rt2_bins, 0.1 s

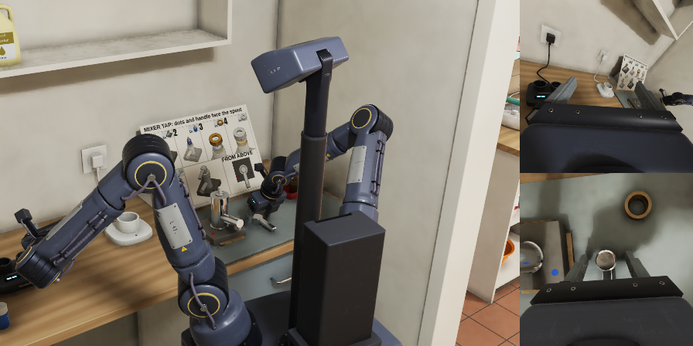R 543 -187 849, 44 8 -89, 18 -98 0, 70. L 335 448 1091, 93 -36 -7, -31 -86 40, 110. Base. Camera -1034 662 1843, 80 -43 -42, -46 -89 4

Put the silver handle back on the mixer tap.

0 127 128 127 128 128 128 186 128 128 128 128 128 128 0 128 128 128
